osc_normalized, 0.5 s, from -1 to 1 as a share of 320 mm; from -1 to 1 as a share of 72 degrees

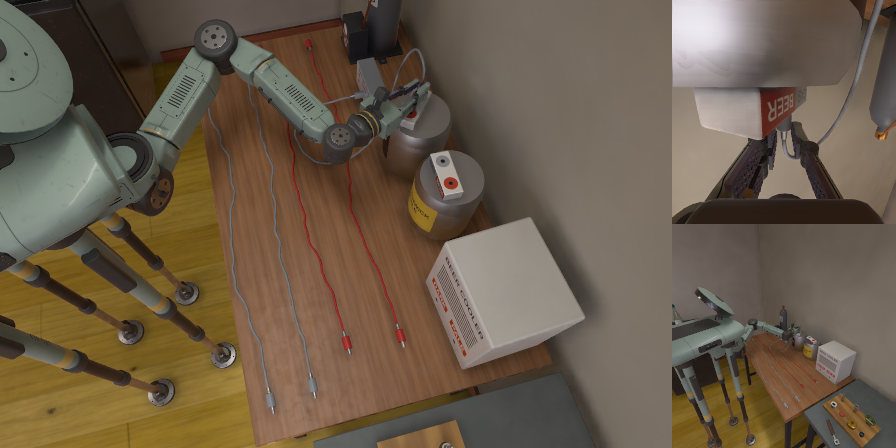R 866 -159 239, 99 11 -5, -11 99 0, 18. Base. Camera 279 -676 1100, 24 36 -90, 82 -57 -1

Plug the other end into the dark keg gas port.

[0.002, 0.003, -0.054, 0.003, 0.030, 0.006, 0.84, 0.000, 0.000, 0.000]
